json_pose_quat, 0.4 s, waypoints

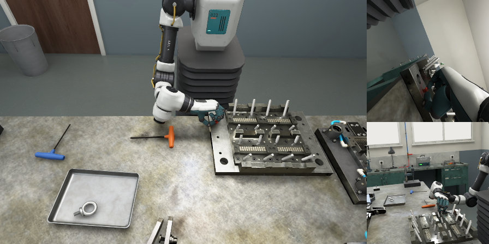R 455 -19 31, 37 53 -76, -32 84 44, 1, tips 18 34 106, 18 57 108, 7 44 69, -10 41 61, -21 40 55. Camera 1022 -208 686, -66 6 -75, 5 100 5
{"arm": {"position": [0.455, -0.019, 0.031], "rotation": [0.228, -0.106, 0.932, 0.260], "gripper": 0.001, "thumb": [0.018, 0.034, 0.106], "index": [0.018, 0.057, 0.108], "middle": [0.007, 0.044, 0.069], "ring": [-0.010, 0.041, 0.061], "little": [-0.021, 0.040, 0.055]}}

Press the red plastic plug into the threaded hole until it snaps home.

{"arm": {"position": [0.453, -0.019, 0.031], "gripper": 0.000, "thumb": [0.018, 0.035, 0.106], "index": [0.018, 0.055, 0.107], "middle": [0.006, 0.044, 0.069], "ring": [-0.010, 0.041, 0.060]}}
